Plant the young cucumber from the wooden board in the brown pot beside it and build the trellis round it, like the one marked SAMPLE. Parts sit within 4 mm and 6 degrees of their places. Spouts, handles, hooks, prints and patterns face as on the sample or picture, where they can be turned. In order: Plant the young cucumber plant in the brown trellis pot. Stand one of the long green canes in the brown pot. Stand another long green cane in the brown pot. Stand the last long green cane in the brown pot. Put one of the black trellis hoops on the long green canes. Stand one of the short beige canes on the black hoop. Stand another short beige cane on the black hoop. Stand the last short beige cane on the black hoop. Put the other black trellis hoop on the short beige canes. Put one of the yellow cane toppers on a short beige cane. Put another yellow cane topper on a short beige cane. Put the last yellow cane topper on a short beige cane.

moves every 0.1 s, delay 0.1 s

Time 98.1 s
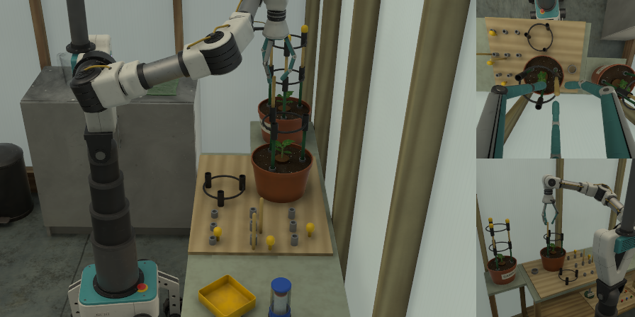C531 R530703731500600501549499587047t500470699i525515699m475515699e486650652

R489492465m499501500
R488504460i501500500
R489516454500501500500
R489526449
R490535447499501501500e490521446
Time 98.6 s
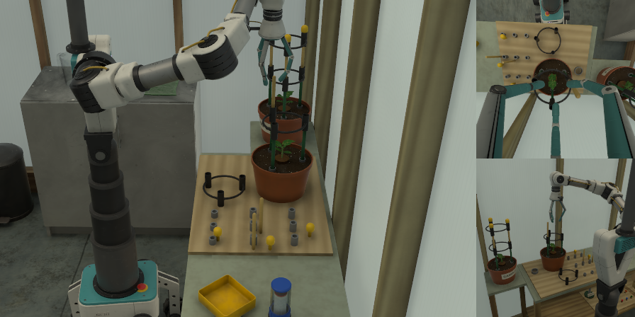C531 R526701718500600502549499587051t500468699i528516699m472516699e483649638

R491542447499501501500e488523447
R492546449
R492549450499501500500
R493549451499502500500
R494550452
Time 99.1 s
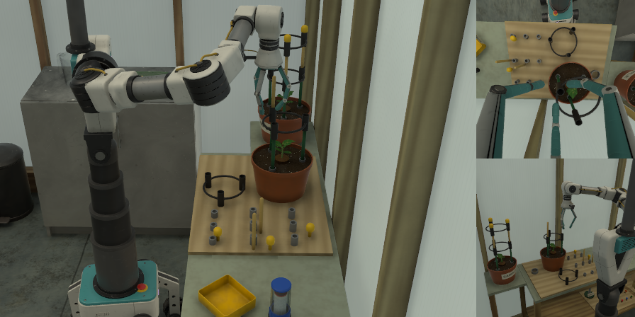C531 R523718696500600501550499586051t500468699i528516699m472516699e477658617

R494551453
R494552454
R494553454500501500500e476526462
R495552454
R495553455499502500500
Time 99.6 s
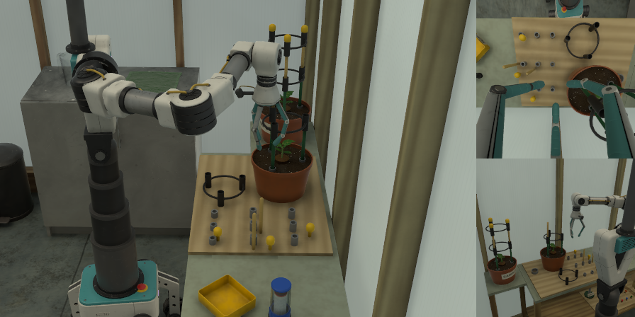C531 R521739677500600501552500586051t500468699i528516699m472516699e469670601

R495552455
R496549459
R496543463
R496534471
R497524479
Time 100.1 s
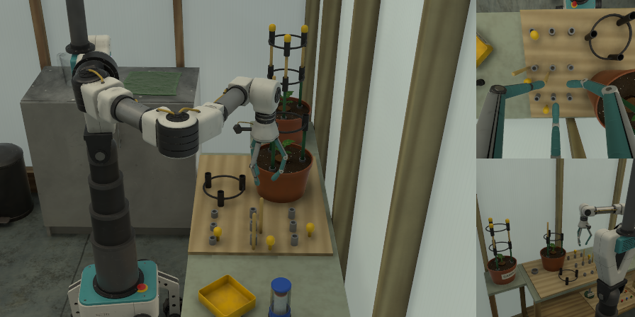C531 R519759659499600500553500585052t500468699i528516699m472516699e460679590

R498514489
hold
hold
hold
hold
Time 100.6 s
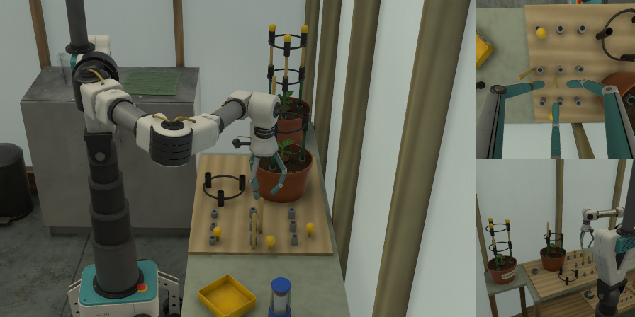C531 R518766654500600500553500585052t500468699i528516699m472516699e457682587

R498504501t500505500i495498500m504497500
R498511500t500511500i491495500m509494500
R498520500t500512500i490494500m510494500
R498527500500501499500t500512500i490494500m510494500e499507499
R498527501t500512500i490494500m510495500e500508500
R498522501t500501500i499499500m501500500
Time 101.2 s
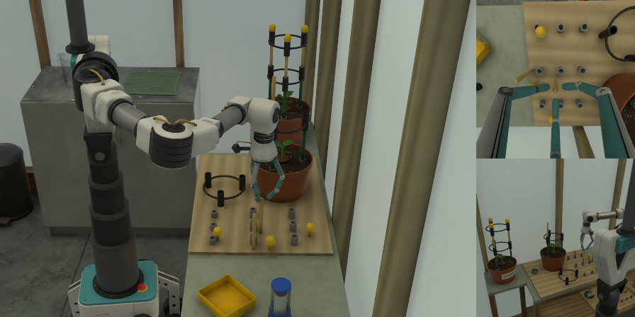C531 R518771653500600500553500585025t500482699i517510699m483510699e457684587

R498513501t500506498i492496498m508496498
Rt500503500i498499500m501499500
Ri497498501m503498501
Rt500501499i498499499m502498499
R499500500t500507497i488493495m513492495
